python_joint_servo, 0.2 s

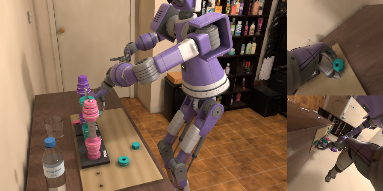R joints -42 56 38 108 -20 59 -14, 329 -352 204, 94 30 -15, -30 95 0, 96, tips 15 -12 123, 21 106 124, 4 106 125, -13 107 122. L joints 88 10 -104 83 31 -69 94, 513 -56 39, 0 0 -100, -100 -1 0, 57, tips 15 -10 125, 24 -82 125, 6 -82 125, -10 -40 66. Torso joints 485. Base. Camera 666 1133 677, -30 -85 -42, -95 32 3
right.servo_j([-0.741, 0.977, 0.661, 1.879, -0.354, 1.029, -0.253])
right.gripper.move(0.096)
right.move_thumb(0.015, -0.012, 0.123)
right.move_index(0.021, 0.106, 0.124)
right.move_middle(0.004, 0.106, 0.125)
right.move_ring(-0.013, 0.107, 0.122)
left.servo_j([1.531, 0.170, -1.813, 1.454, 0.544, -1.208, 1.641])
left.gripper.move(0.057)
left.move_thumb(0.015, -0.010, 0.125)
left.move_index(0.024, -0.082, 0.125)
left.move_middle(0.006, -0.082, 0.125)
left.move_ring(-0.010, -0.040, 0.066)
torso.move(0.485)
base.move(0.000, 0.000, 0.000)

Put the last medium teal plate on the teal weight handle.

left.servo_j([1.506, 0.161, -1.819, 1.422, 0.521, -1.186, 1.644])
left.gripper.move(0.037)
left.move_thumb(0.015, -0.021, 0.125)
left.move_index(0.024, -0.070, 0.125)
left.move_middle(0.006, -0.071, 0.125)
